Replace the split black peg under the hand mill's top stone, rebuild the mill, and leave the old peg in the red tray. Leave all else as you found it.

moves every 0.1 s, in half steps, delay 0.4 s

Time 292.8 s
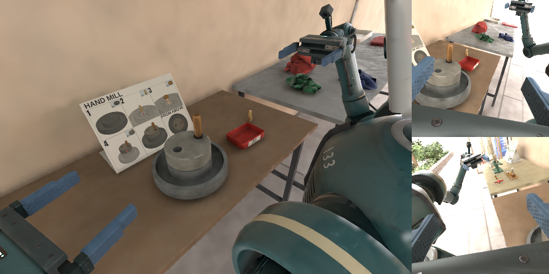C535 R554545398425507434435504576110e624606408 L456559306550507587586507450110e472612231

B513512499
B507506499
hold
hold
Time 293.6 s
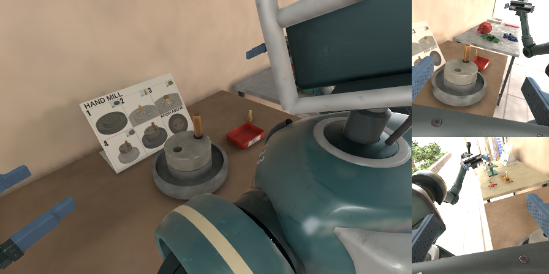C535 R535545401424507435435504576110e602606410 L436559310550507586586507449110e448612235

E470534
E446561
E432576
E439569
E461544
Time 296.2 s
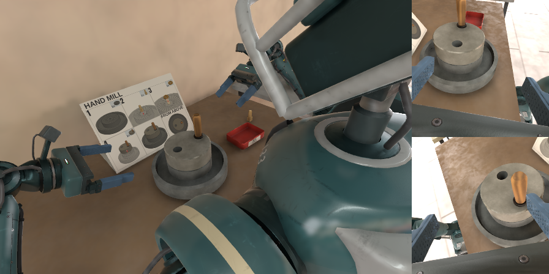C535 R510581414431555453451513587110e598601415 L442587352566540564565513425110e429601255

R467578513518494488500 L521546590473502522500
R478560504509498494500 L522548581475502519500
R488540497 L521552568480502515500
R493520495 L518548544489500509500
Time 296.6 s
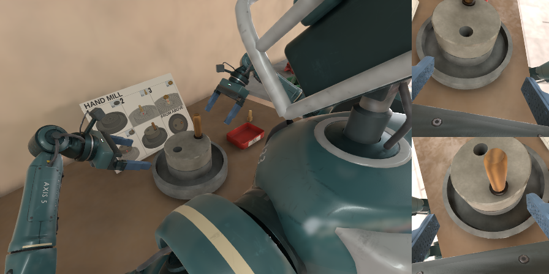C535 R500602420445574462445503584110e590600416 L448599374560564548558506419110e426599279

L514540519
L507524505
L503508502502500501500
hold
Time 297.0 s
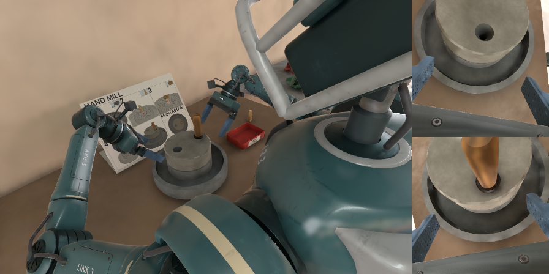C535 R496614421449579465444500583110e586603415 L452610390552578535556500417110e428595300

hold
R496522499 L509520508500502500500
R489544498500502500500 L516542519
R488556497500506500500 L519552522497504501500
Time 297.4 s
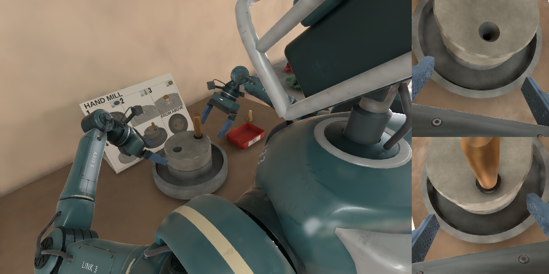C535 R495614421449579465444500583110e586604414 L454614392551579535556500417110e430597302

R486552495 L520550521499504502500
R484540491501504498500 L521540519500504500500
R482528490 L522528517
R480514486499500502500 L523514516501500498500
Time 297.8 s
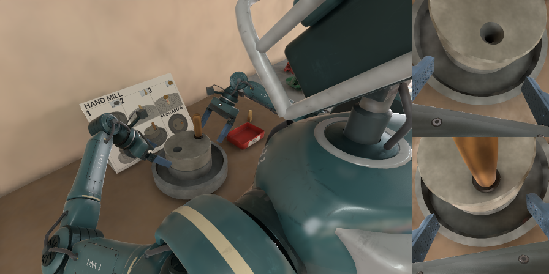C535 R494620420449579466445500583110e586606413 L456620394551579534555500417110e431599303

R481504485498498503500 L524502511502500497500
R483500486499498504500 L522498510502502497500
R482498480497498505500 L528498512505504496500
R482492480497498508500 L530492513506502495500
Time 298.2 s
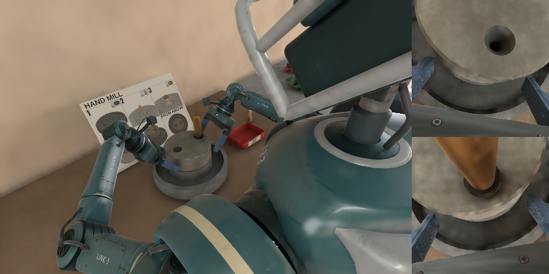C535 R491628419448579468447500585110e586609411 L460627398552579532553500415110e435601307

R479486481 L530484513
R479480481496496509500 L530478513507502493500
R479474481 L530474513
L531472514
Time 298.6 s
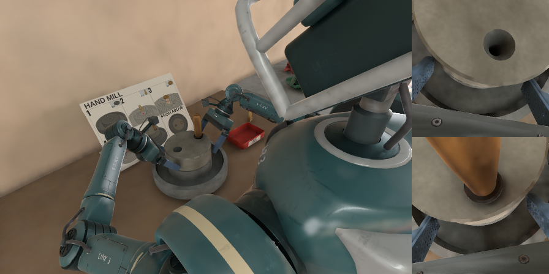C535 R489628418448579467447500585110e585610411 L461628399553579533553500415110e435602308

hold
L530474513
hold
L530476513
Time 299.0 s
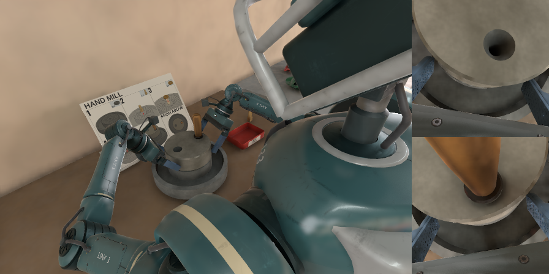C535 R489628418448579467447501585110e585610411 L461628399552579532553499415110e435602308

R475474476495496514500 L536476515511504491500
R473470472494496515500 L539472517512504489500
R472458471 L542458517
R472442471e478500500 L540440515
R473428472e474494502 L539426517
R472424471 L538420516e507488522
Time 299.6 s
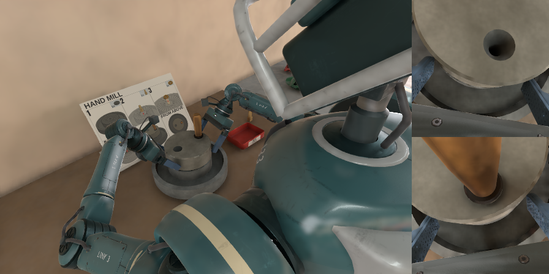C535 R489628418449579467447500585110e585609411 L462628399552579532553499415110e435602308

R464426463 L530422509
R452434453 L518432498
R431452434 L496452478
R414472417 L479474464
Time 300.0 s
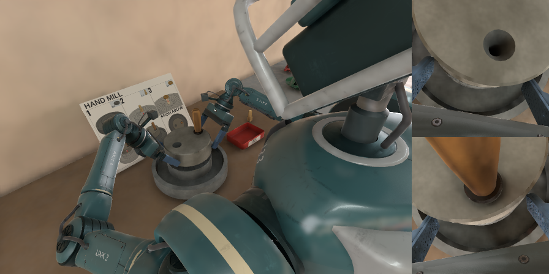C535 R490622418448579467447501585110e583608412 L462621399552579532553499415110e434599309

R404482410 L468486454
R402482406 L465486452
R403480404 L465486452
R404478407e421510467 L465488452
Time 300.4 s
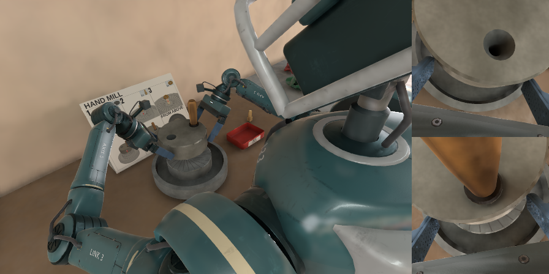C535 R485613414448579467447500585110e578604413 L457612395552579532553500415110e431596306

R402478406 L464488453
R403480404 L464490454
R403478404 L464488454
R405476406 L464490454
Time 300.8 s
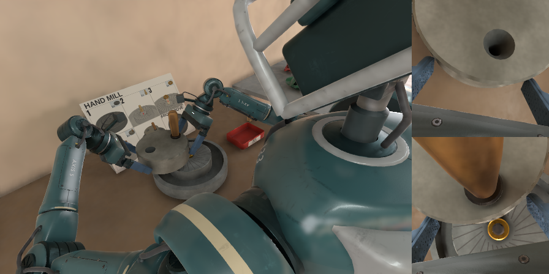C535 R469615400449580468447500585110e565605410 L441614381552579532553499415110e427596293

R403474404 L464490454
R405474406 L463492455510506492500
R407480405e431492441 L464496456
R410488409 L468504461
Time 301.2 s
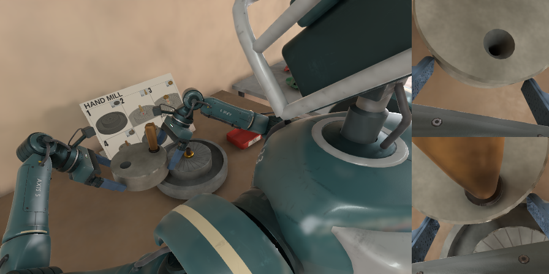C535 R453617386449580468447500585110e550605404 L425616367552579533554499416110e424594282

R423502421490498518500 L482522473
R440516435 L498538489
R456528451 L515550506
R466530462 L525552517
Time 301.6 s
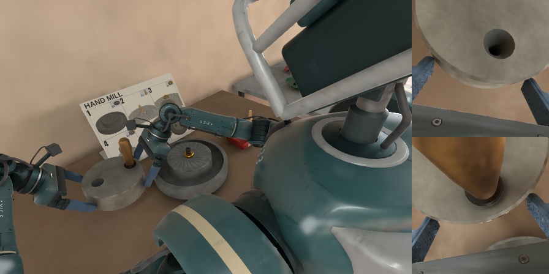C535 R438620371449580468446500584110e536602395 L409618353552579533554499416110e422592274

R472530466 L533554523
R474528467 L535552524
R474518467 L536544525
R471506468 L535530527511506491500
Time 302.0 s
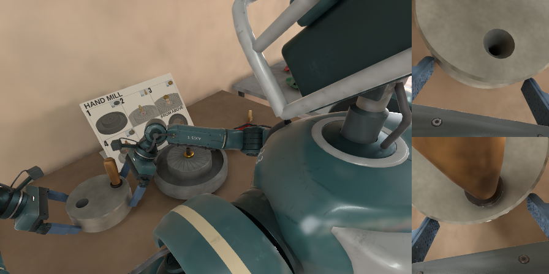C535 R429631363449579467446500584110e531604387 L401629345552579533554499416110e423593271

R471492468 L535518527
R472484466 L535510527
R473480469 L535502527510506492500
R476486471494500513500 L535498527507508493500
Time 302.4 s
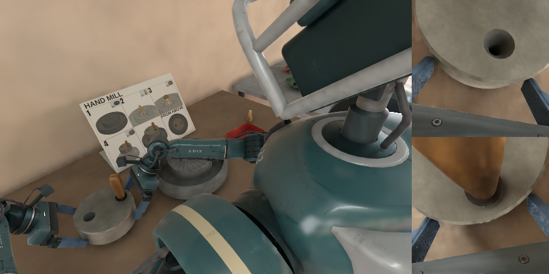C535 R429646363449580467446500584110e532608384 L400644345552579533554499416110e425597273

R480492476494500508500 L533498523507506493500
R484498481497500505500 L526500518506506495500
R493502493499502502500e498508489 L516500511503504495500
R502506501500502500500e503510495 L504498501502504497500
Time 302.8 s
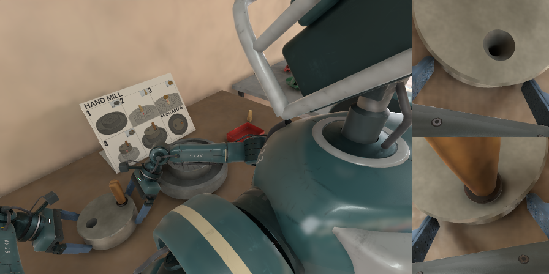C535 R428650363448579466446500584110e532610383 L400650344552579533554500416110e426599274

R513502509500502500500 L495494494501502498500
R520496516 L485490487
R514492512 L485490490
hold
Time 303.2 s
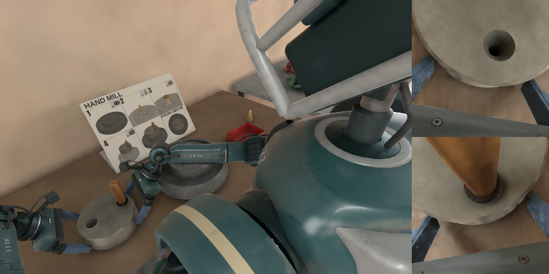C535 R428650363448579467446500584110e532610382 L400650344551579533554500416110e426599274

hold
hold
hold
hold
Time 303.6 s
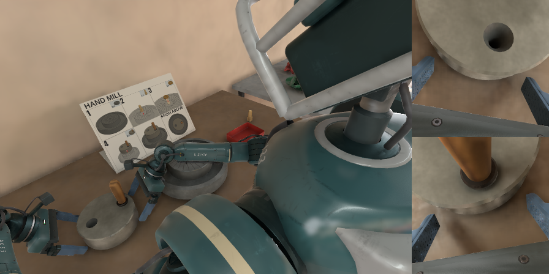C535 R431649365448579467447500585110e535611385 L398648343552579533554500416110e425598275

R502478501 L495478497
R505454503 L490452493
R510430507501502498500 L492426497501494503500
R512414511499506497500 L501408503499488502500
R520408521501514496500 L515400510496480502500e494478467
R528412534502522494460 L530404520495472504460e498484464
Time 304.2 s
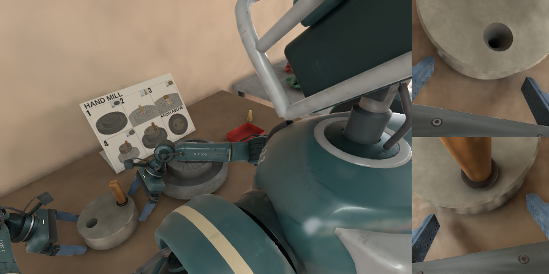C535 R431648365448579467447500585110e535611385 L397647342552579532553499415110e425597274

R538422543500528493460 L546416532495470504460
R545436551500532493460e520488531 L559432541494472501460
R553454561501532491460e530496530 L573458553496476499462
R562470569500532490460 L580482560497478501500
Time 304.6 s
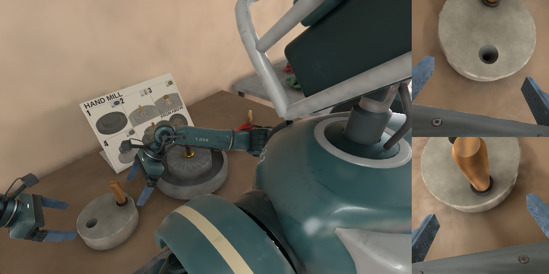C535 R434630368447580471452500588110e536606391 L398628343547580536561500421110e423592268

R568482574500532490465 L582496564496482502500
R569490576501532491500 L582500564496484502500
R569494576501532491500 L584500565497484501500
R572494576501532491500e551504525 L585500563497484501500
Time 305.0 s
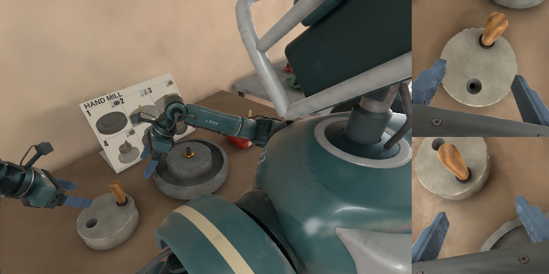C535 R444616379446583484474502596079e541603399 L411613352537583542576498436078e423590265

R572492576501532491500 L582502564497482501500
R570492575500530493500 L582504564496480502500
R570492575500530493500 L581506565496480502500
R571492573501530491500 L581508565496478502500
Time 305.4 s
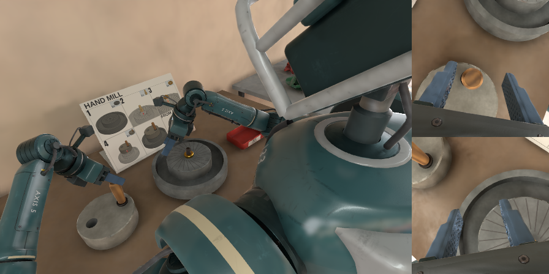C535 R460612396449586497499503600044e552603406 L430613366530585544584498446058e423593272

R562492562501528491500e546478524 L580510564496476502500
R547492549500522493500e539476522 L580510564495474504500
R527496528499512497500e521484512 L578512563495474504500
Re508496503 L575512561498476503500
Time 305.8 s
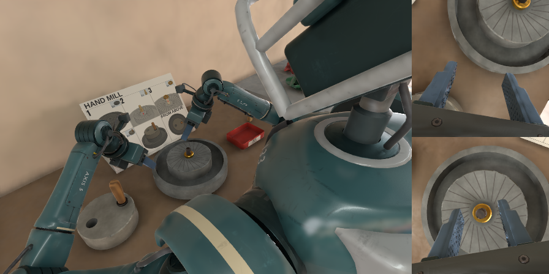C535 R476611413455589509523502597044e564602412 L448613380522586545591498459058e425596287

L561510549498480503500
L544506535498484503500
L524504519
L507500507500498500500
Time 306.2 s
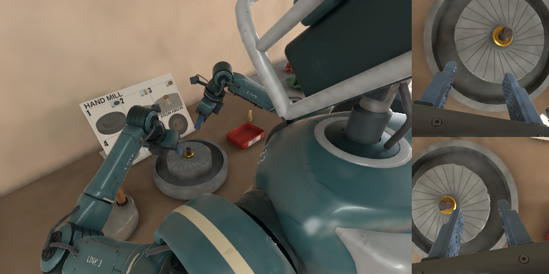C535 R486609424461591516538500592044e572598416 L466616394511588545597499477058e432598306

L500500500
hold
hold
hold
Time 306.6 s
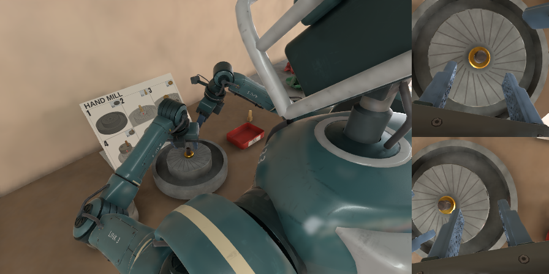C535 R486609424461591516538500592044e572598416 L476617402504589545599501489058e439598318

L498512506
L498524513499500497500
L500532517e512518503
L500534517
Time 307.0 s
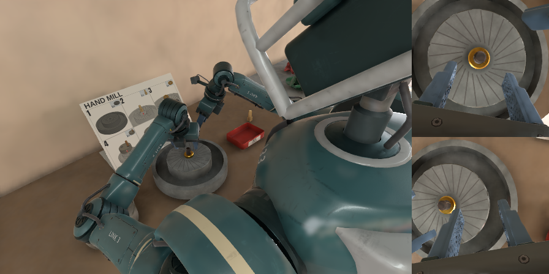C535 R486609424461591516538500592044e572598416 L476617402504589545599501489058e439598318

L502536518
L502536518
L501532516
L500524510
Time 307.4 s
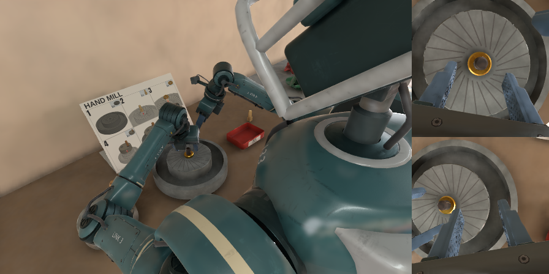C535 R486609424461591516538500592044e572599416 L476623405505589545599499489058e441600318

L499512504
hold
hold
L500500500500500500460
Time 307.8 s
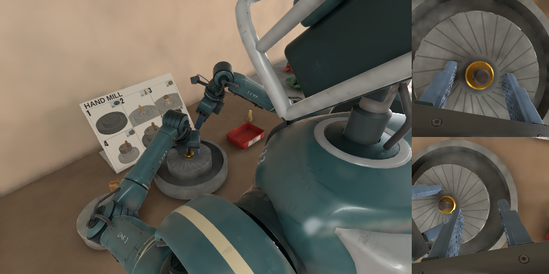C535 R486609424461591516538500592044e572599416 L476630409505589545599499489058e443602319

L500500500500498500460
L500500500500498500460
L502500501500500500460
L500500500500500500465
L500500500
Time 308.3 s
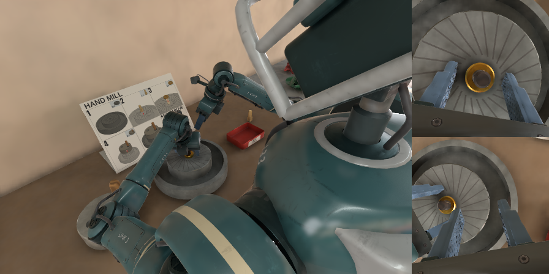C535 R486609424461591516538500592044e572599416 L476631410505589545599499489053e443603319

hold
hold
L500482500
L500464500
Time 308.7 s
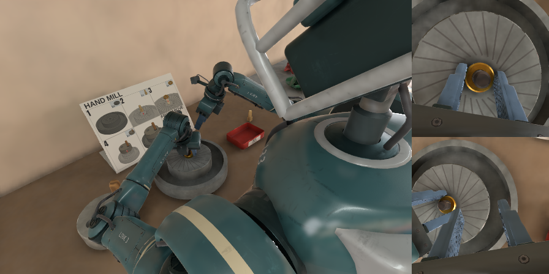C535 R486609424461591516538500592044e572599416 L476631410505589545599499490034e444603319

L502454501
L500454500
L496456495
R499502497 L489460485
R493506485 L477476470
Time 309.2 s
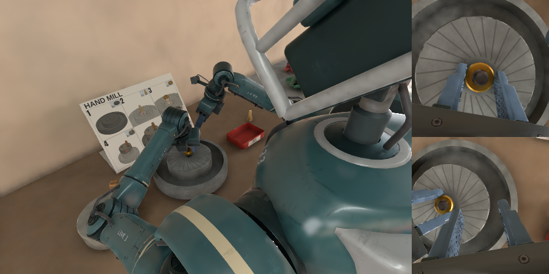C535 R486609424461591516538500592044e572599416 L476626410505589545600500490035e443601320

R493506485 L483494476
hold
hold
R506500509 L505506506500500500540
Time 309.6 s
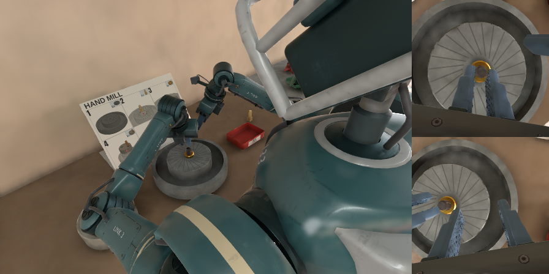C535 R486609424461591516538500592044e572599416 L475617408505589545599500490015e441597321

R510498514 L510510510500500500540
R513498516 L513514513499500502540
R511498515 L513514513499500502540
R506498509 L509516511500500500537
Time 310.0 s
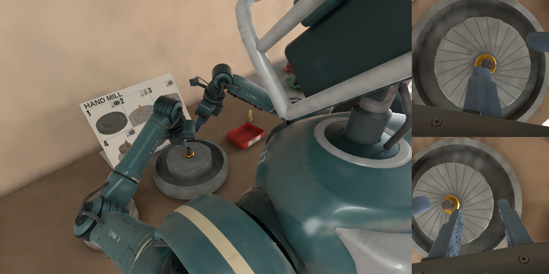C535 R485610422461591516538500592044e571599415 L473617405505589545599500490000e439597318

L506522509
L504526508
L501528506
L501530503
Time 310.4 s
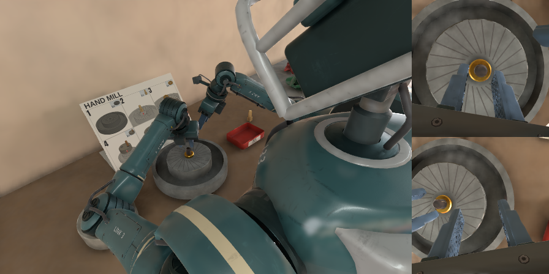C535 R488610425461591516538500592044e574599416 L476620408504590544599500490034e441598321

L501530503
L501528503
L501522503
L499512502
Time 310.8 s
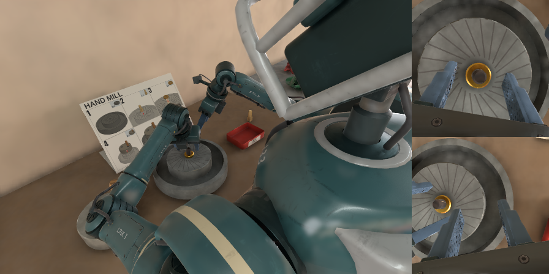C535 R488609425461591516538500592044e574599416 L477626409505589544599500490058e443600321

L500504500
hold
L500500500500502500460
L500500500500502500460
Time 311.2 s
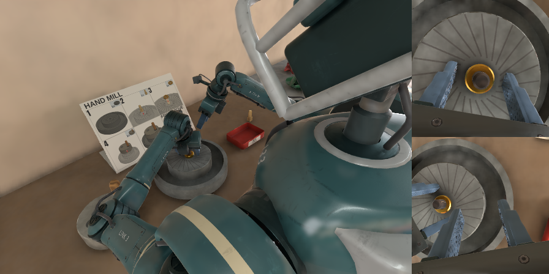C535 R488609425461591516538500592044e574599416 L477631410505589544599500490058e443602320

L500500500500500500460
L500500500500500500460
L500500500500500500462
hold
hold
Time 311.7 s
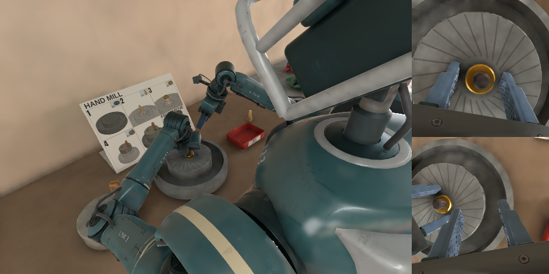C535 R488609425461591516538500592044e574599416 L477631410505589545599500489046e443602319

hold
L500482500
L502464501
L502456501
L500454500
